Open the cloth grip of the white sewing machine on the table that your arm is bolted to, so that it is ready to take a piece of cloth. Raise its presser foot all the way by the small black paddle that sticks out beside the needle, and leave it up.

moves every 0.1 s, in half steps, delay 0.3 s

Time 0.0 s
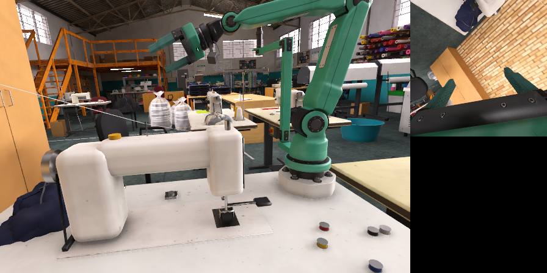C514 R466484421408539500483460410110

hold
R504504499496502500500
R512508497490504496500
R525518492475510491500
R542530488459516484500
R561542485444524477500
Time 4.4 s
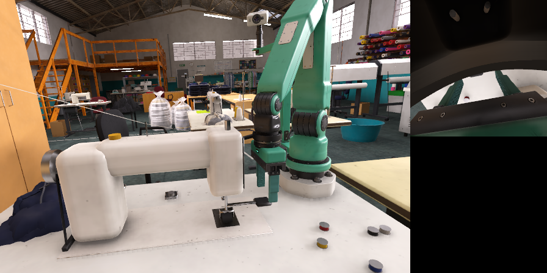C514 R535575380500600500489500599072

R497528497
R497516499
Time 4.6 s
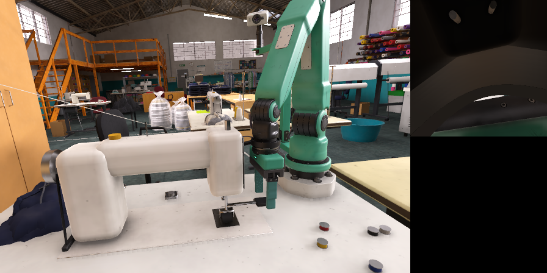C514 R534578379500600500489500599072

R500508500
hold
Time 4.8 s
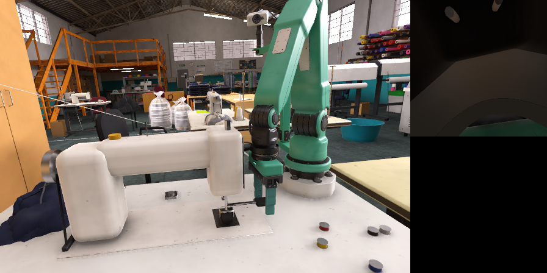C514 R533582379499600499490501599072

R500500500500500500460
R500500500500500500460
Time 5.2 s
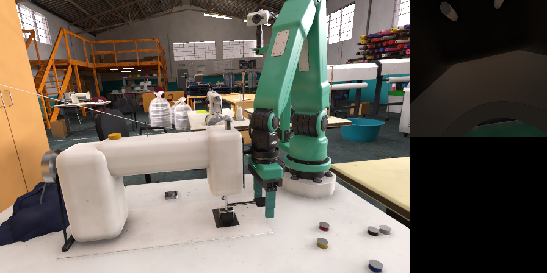C514 R533583379499600499490501599072

R499500503500500500464
hold
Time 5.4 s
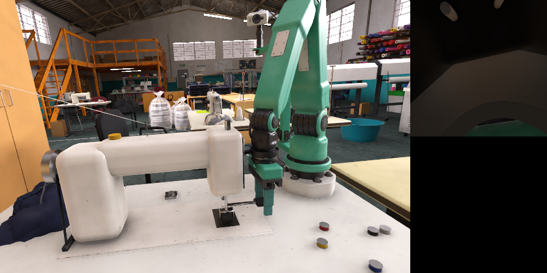C514 R533583378499600499489501599036

hold
R499494503
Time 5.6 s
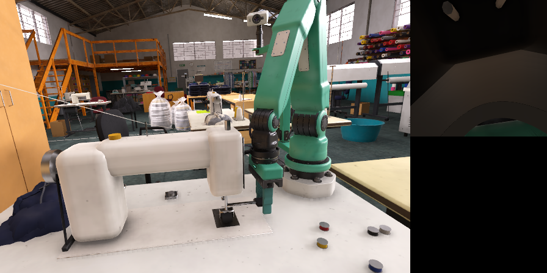C514 R533583378499600499489501599035

R499486503
R499476503
R499470503
R499470503
R499474503
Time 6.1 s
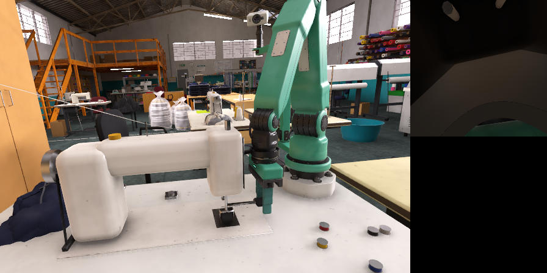C514 R533582378499600499489501599035

R499484503
hold
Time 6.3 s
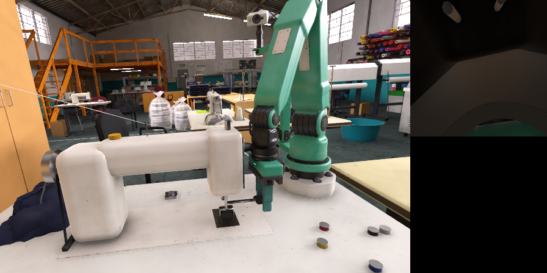C514 R533580378499600499489501599035

hold
hold
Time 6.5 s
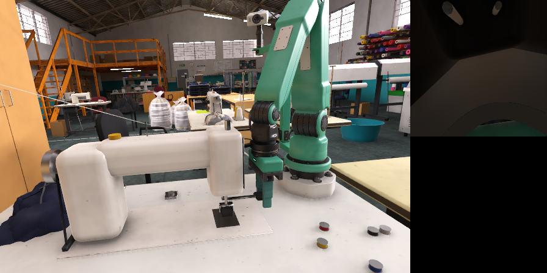C514 R533577378499600499489501599035

R499498503500500500536
hold
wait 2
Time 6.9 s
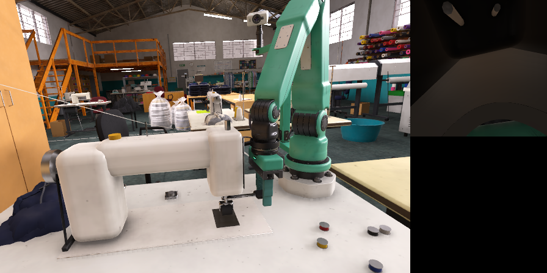C514 R533577378499600499489501599035

hold
hold
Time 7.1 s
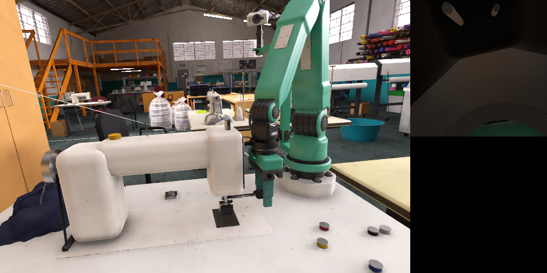C514 R533577379499600499490501599065

R500496500
R500488500
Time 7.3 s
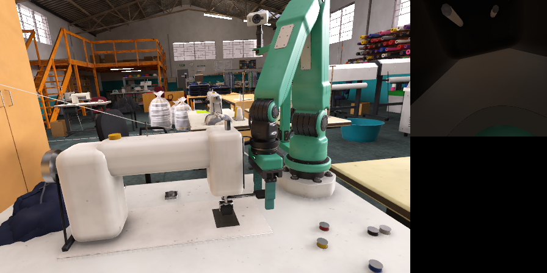C514 R533577379499600499490501599071

R502472499498500501500
R504452499497500503500
R506434500494500507500
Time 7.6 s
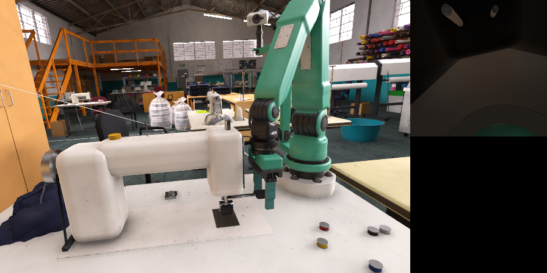C514 R533577379499600499489501599071

R510420498491502510500
R513418499488502513500
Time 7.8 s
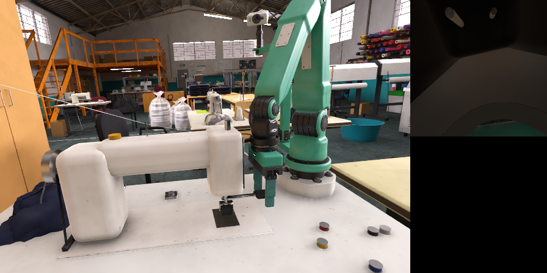C514 R534574379499600499489501599071

R514422499486502514500
R514436499487500511500
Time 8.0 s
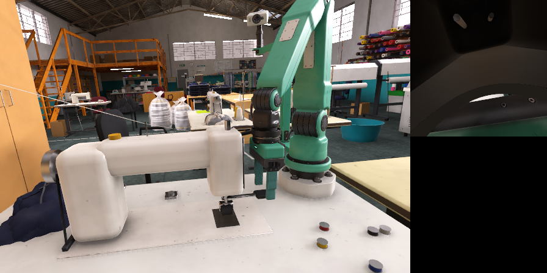C514 R534567378496600496490503599071

R513452499491500510500
R508468499494500507500
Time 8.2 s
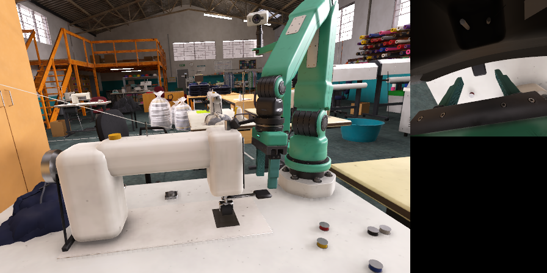C514 R535562378493600494490506599071

hold
hold
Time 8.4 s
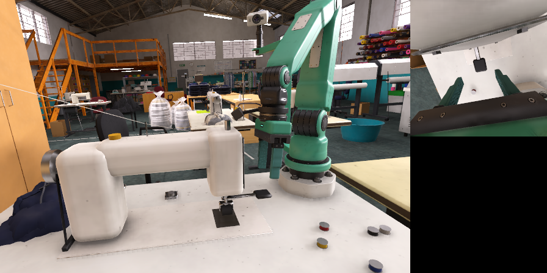C514 R536557378490599490490509599071

hold
hold
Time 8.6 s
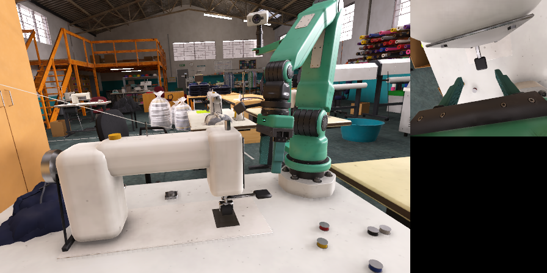C514 R537554378488599488490511599071

R500500500500500500500
hold
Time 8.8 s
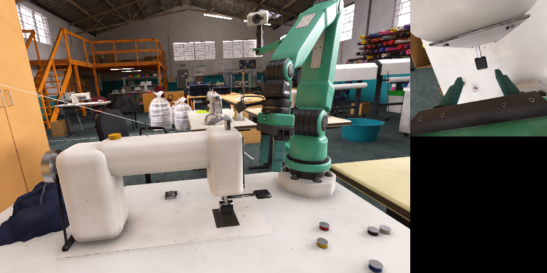C514 R537554378488599488490511599071

hold
hold
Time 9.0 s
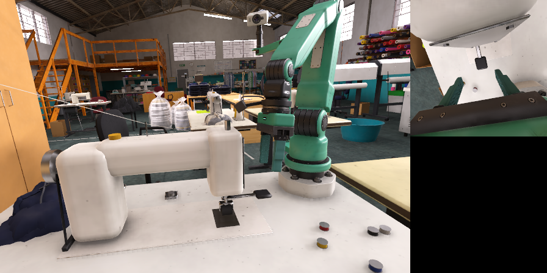C514 R537554378488599488490511599071

hold
hold
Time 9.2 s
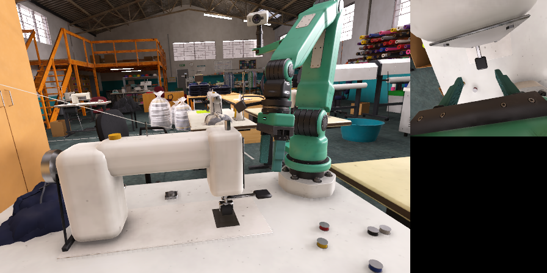C514 R537554378488599488490511599071

hold
hold
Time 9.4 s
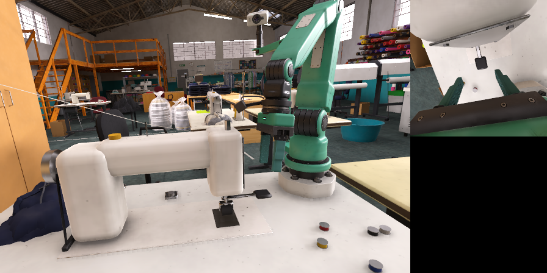C514 R537554378488599488490511599071

done
